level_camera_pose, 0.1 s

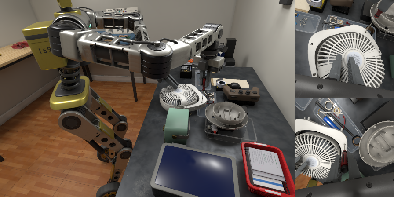R 216 369 620, -1 100 -1, 71 0 -71, 14. L 105 427 714, 66 73 -19, -27 -1 -96, 16. Base. Camera 1271, -5 57 82, 100 8 0
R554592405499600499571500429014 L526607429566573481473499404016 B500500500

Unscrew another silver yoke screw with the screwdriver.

R554594405498600499597502476001 L526609429564575482473500404016
